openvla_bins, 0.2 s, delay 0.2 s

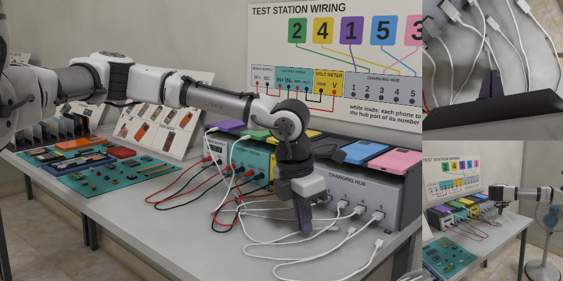R 186 168 795, 21 92 34, 37 25 -90, 2. Camera 407, -1 -96 -27

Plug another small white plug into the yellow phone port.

111 129 126 127 139 130 0
